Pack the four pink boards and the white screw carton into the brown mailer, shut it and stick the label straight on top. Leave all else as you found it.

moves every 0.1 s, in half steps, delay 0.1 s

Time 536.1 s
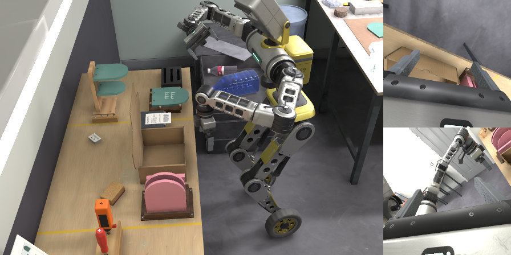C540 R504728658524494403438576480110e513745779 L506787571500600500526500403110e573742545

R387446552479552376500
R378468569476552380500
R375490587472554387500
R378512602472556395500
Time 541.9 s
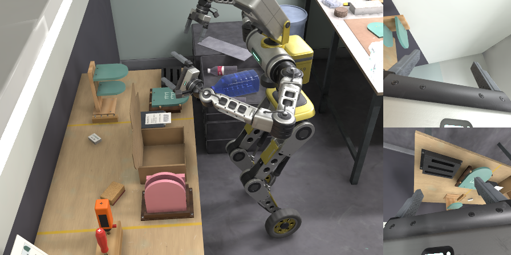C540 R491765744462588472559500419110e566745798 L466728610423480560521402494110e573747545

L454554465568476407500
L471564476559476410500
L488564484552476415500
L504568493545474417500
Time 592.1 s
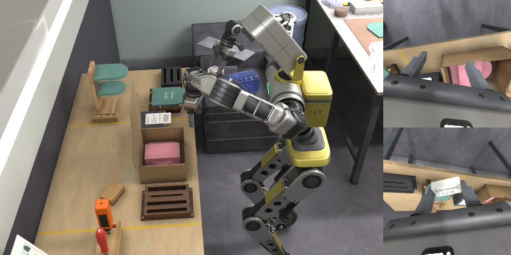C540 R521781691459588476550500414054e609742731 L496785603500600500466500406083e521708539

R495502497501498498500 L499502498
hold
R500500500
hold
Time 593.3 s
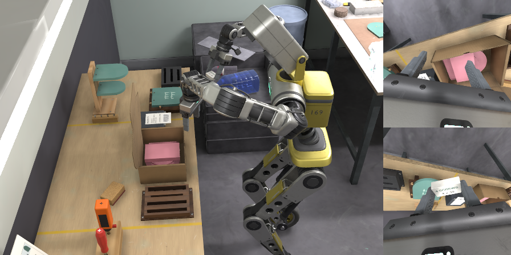C540 R513782676462589473558500419054e592748734 L490780588496600505454502411083e525708526

R450500410500484500500 L459470406506524508500e534522418
R450500410500484500500 L459470406506524508500e534524426
R450500410499484502500 L459468406506524508500e534526435
R452502410499484502500 L461468407506524508500e534526443
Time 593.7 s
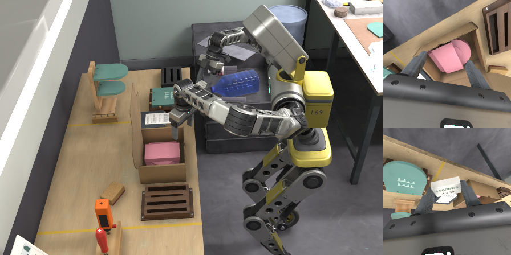C540 R501782654466589468569500427054e558758727 L481773565491599512437504422083e534714505

R452504410500484500500 L461468407506524508500e529526452
R449506412500486500500 L461468407506524508500e528524458
R447506413499486502500 L461470407506524508500e521524466
R447508413499486502500 L458470408508524508500e514520477
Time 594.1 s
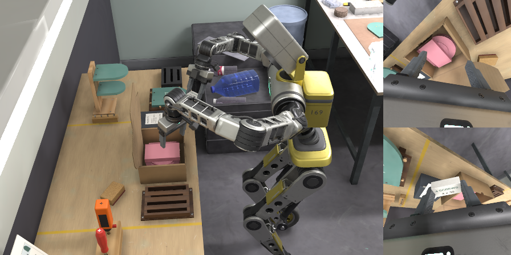C540 R491783637470589465576500434054e542760717 L473767547488598518426503433083e539718497

R447510413499486502500 L449470414508524508500
R446512415498488499500 L437474427506524508500
R448514418498488499500e449494426 L419484454506524510500
R447514420499490502500e456492426 L408490481506522510500
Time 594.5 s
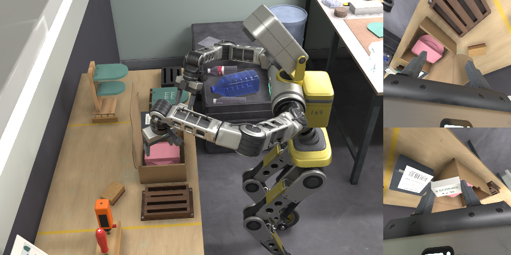C540 R478786616474589462582499443054e525761697 L459761529486595528414502450083e535723498

R447514420499490502500 L420496497504516507500
R446514417499488502500 L443498505501510504500
R446514415499488502500 L470500504
R448514418499490502500 L489500503499502502500
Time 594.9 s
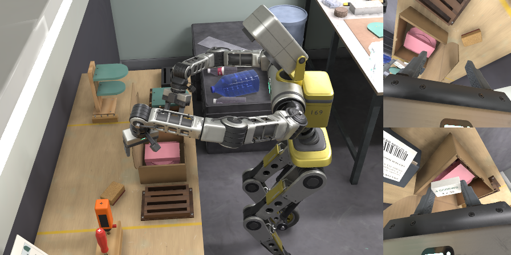C540 R467789598477589460587500450054e518760678 L446760529486594531410500457083e525724509

R456512432498492501500
R465508451498494499500
R480504476
R494500492499498502500
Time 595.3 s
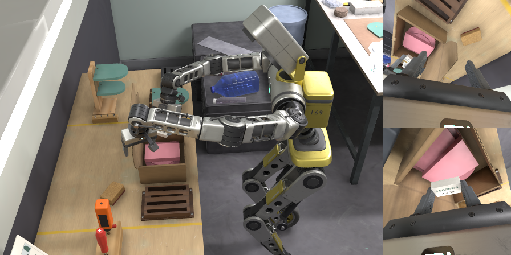C540 R460791587479589458589499454054e515759666 L446760529485594531409500458083e525724509

hold
R499500502
hold
hold
hold
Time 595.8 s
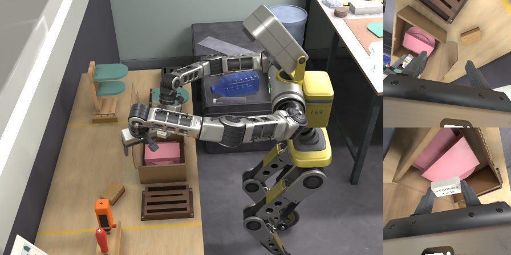C540 R460791587479588458589500455054e515759665 L446760529485594531409500458083e525724509

R498500499
hold
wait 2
R501516490
R501538480
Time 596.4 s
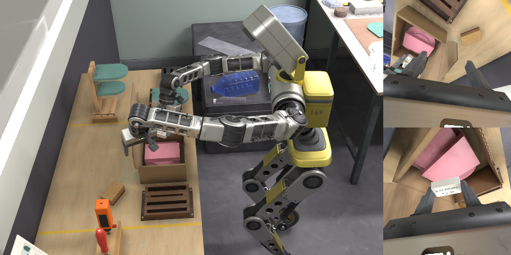C540 R459791587479588458589500455054e515759664 L446760529485594531409500458083e525724509

R501558471
R501566471
R501556482
R500538494500500500519
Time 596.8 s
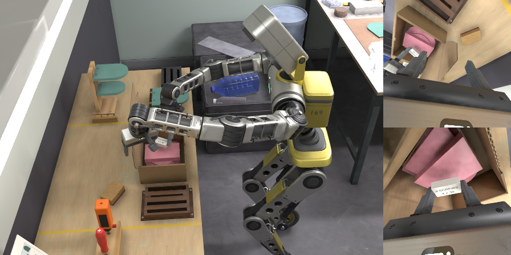C540 R460803581479588458589500455054e516766659 L446760529485594531409500458083e525724509

R501520498
hold
hold
hold
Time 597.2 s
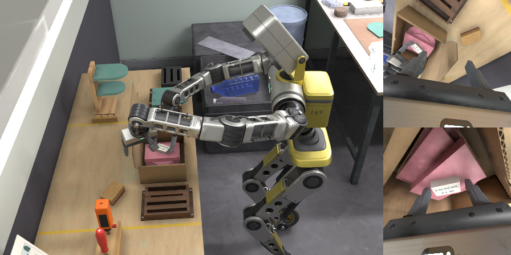C540 R460807580479588458589500455073e517767659 L446760529485594531409500458083e525724509

hold
R499480502500500500509
R499458504e497474510
R500430515498498501500e493466517
R500416531495496503500e495464534
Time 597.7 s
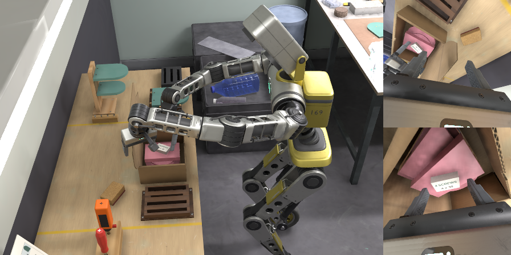C540 R460801581479588458589500455082e516763661 L446760529485594531409500458083e525724509

R499424560493494502500
R498446586494494500500
R498462599496494501500
R498464601495494503500
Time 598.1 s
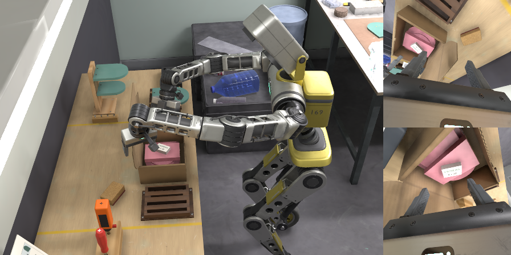C540 R460787593479586454591500458082e516759671 L446760529485594531409500458083e525724509

R498466601495494503500
R498466601496494501500
R494466600494494500500
R483466593493494502500e517482546
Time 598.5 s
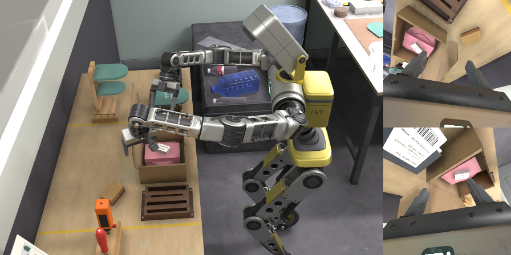C540 R459779617480584449593500463082e522759690 L446760529485594531409500458083e525724509

R452472570495494503500
R423478539495494503500
R427490509
R447498496500498500500
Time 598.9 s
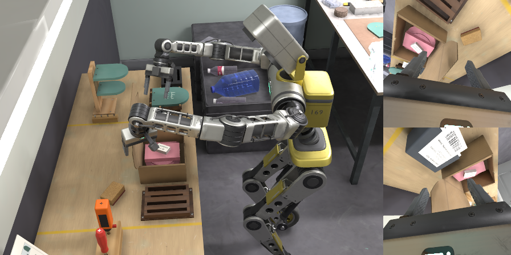C540 R447773630481581444594500467082e519753686 L446760529485594531409500458083e525724509

R472502495
R491502495
hold
R499500498
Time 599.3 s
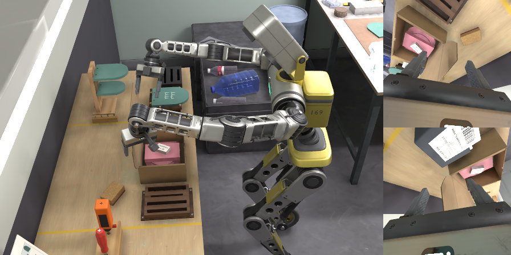C540 R442773629481581444595500468082e518751681 L446760529485594531409500458083e525724509

hold
hold
R499504487 L498512508
R498510475 L498526516
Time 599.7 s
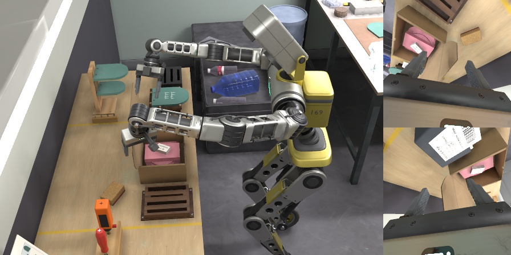C540 R442773629481581445595500468082e518751681 L446760529485594531409500458083e525724509

R498516462 L496540524
R497518458 L495544528
R496518460 L495540526
R496514468 L497532518e496504501
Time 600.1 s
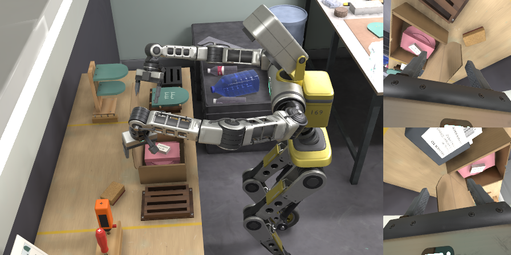C540 R442777621481581445595500468082e516753676 L445769534485594531409500458083e524728508

R498506483 L499518510
hold
R500500500
R501500498499500502460 L500500500500500500460
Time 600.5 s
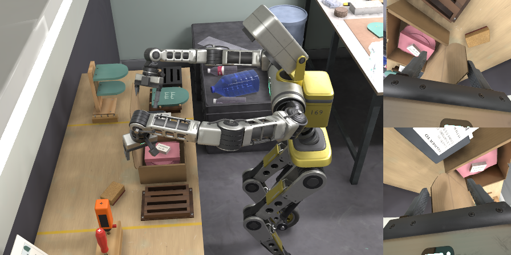C540 R441778618481581445595500468082e516753674 L445772536485594531409500458083e524727508

R500500500500500500460 L500500500500500500460
R499500502500500500460 L500500500500500500460
R501498498500500500460 L500500500500500500460
R501500498500500500469 L500500500500500500471
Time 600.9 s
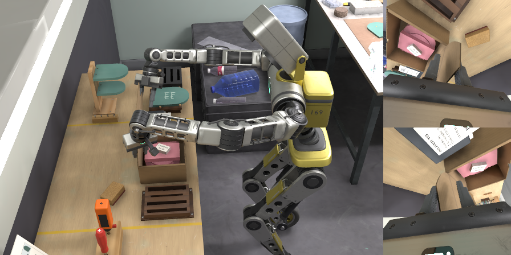C540 R441778618481581445595500467016e516753674 L445772536485594531409500458014e524727508

hold
R501502504500502500500 L501502496501498498500
R504502501500510500500 L503502497501490498500
R509502498501520498500 L508502500501480498500
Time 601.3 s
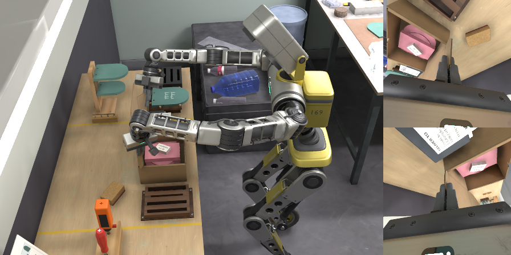C540 R442778617480581444594500467002e516754676 L445772537485594531409500458002e524727507

R514502495501530498500 L512502503500468500500
R519502493500538500500 L515502504501462498500
R519502491500540500500e510504534 L515502506501460498500
R517502490501540498500 L514502508501458498500
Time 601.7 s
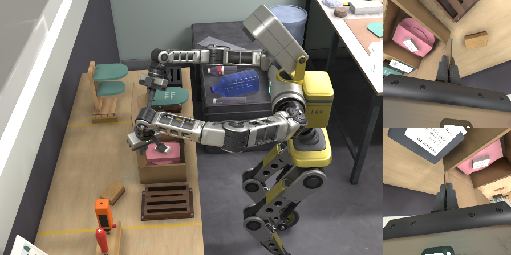C540 R445778616468581450584501446002e519757683 L448772538478594527421499438002e529725502

R516502488501540498500 L514502510499458498500
R516502486501540498500 L513502512499458498500e513480497
R515502483501540498500 L511502511501458498500e510476503
R513502483501540498500 L511502513501460496500e505484503
